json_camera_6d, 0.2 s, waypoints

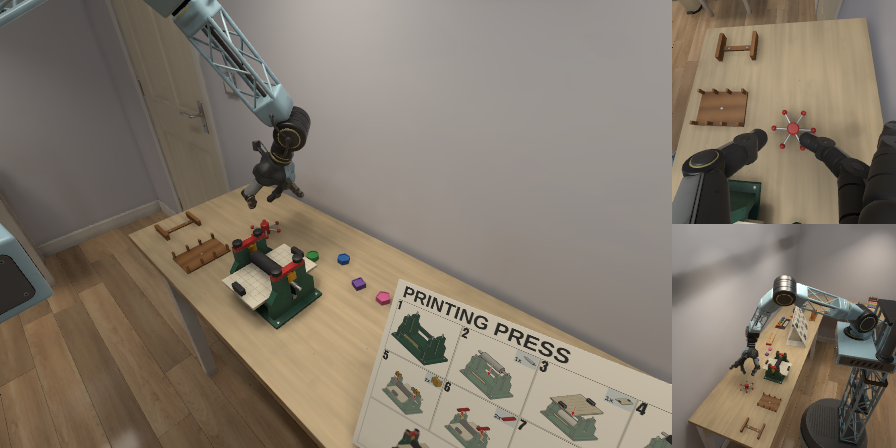R -221 -73 1008, -42 56 71, 69 -32 65, 42, tips 0 -34 176, 30 124 158, 0 31 178, -30 124 158. Base. Camera 640, -3 -83 -56
{"arm": {"position": [-0.221, -0.073, 1.008], "rotation": [-0.593, -0.763, 0.259, 0.690, -0.315, 0.651], "gripper": 0.042, "thumb": [0.000, -0.034, 0.176], "index": [0.030, 0.124, 0.158], "middle": [0.000, 0.031, 0.178], "ring": [-0.030, 0.124, 0.158]}, "base": [0.000, 0.000, 0.000]}

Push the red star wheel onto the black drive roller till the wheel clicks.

{"arm": {"position": [-0.223, -0.055, 1.041], "rotation": [-0.684, -0.729, 0.011, 0.469, -0.428, 0.773], "gripper": 0.042, "thumb": [0.000, -0.034, 0.176], "index": [0.030, 0.126, 0.157], "middle": [0.000, 0.032, 0.178], "ring": [-0.030, 0.125, 0.157]}, "base": [0.000, 0.000, 0.000]}
